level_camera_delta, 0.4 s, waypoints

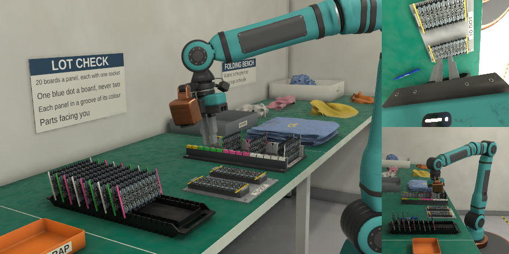R 44 270 1130, 12 99 -7, 83 -14 -54, 14. Camera 407, -1 20 98, 100 3 0

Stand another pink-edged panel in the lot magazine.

R370500385495500493500
